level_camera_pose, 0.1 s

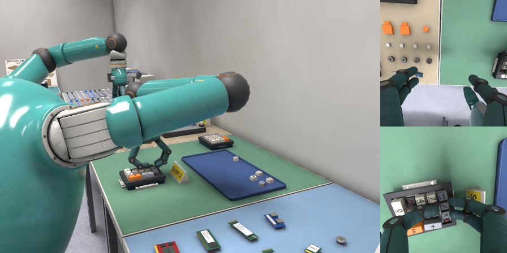R -126 384 947, 13 99 5, 94 -14 30, 16, tips 0 -15 127, 12 18 131, -12 17 130. L -256 244 1187, 1 100 0, 40 0 -92, 97, tips 0 58 145, 12 -57 146, -12 -57 147. Base. Camera 417, -1 26 97, 100 3 0
R468596487513599505594486530016t500500500i500500500m500500500 L436561547501600500540500408097t500500500i500500500m500500500 B500500500

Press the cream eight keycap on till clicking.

R469600486515599505594484530029t500487512 L436561547501600500540500408098t500501501m500499500
